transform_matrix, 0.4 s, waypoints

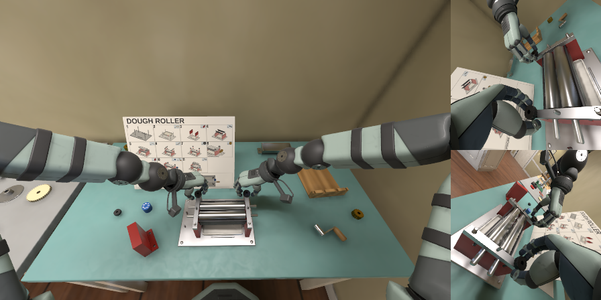R 422 -79 975, 1 -1 -100, 20 98 0, 27, tips 13 19 104, 20 59 106, 5 60 105, -8 34 55. L 423 88 975, 0 1 -100, -63 78 0, 28, tips 12 -19 104, 20 -59 106, 5 -59 105, -8 -34 54. Base. Camera 135 -1 1480, 70 -1 -71, -2 -100 0
right matrix: -0.980 0.198 0.006 0.422 0.198 0.980 -0.005 -0.079 -0.007 -0.004 -1.000 0.975; gripper: 0.027; thumb: 0.013 0.019 0.104; index: 0.020 0.059 0.106; middle: 0.005 0.060 0.105; ring: -0.008 0.034 0.055
left matrix: -0.777 -0.629 0.004 0.423 -0.629 0.777 0.009 0.088 -0.009 0.004 -1.000 0.975; gripper: 0.028; thumb: 0.012 -0.019 0.104; index: 0.020 -0.059 0.106; middle: 0.005 -0.059 0.105; ring: -0.008 -0.034 0.054
base: 0.000 0.000 0.000

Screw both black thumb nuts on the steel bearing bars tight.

right matrix: -0.863 -0.505 0.008 0.423 -0.505 0.863 0.000 -0.079 -0.007 -0.004 -1.000 0.975; thumb: 0.012 0.019 0.104
left matrix: -0.166 -0.986 0.004 0.424 -0.986 0.166 0.012 0.086 -0.013 -0.002 -1.000 0.975; thumb: 0.013 -0.019 0.104; index: 0.020 -0.060 0.105; middle: 0.006 -0.059 0.105; ring: -0.008 -0.034 0.055
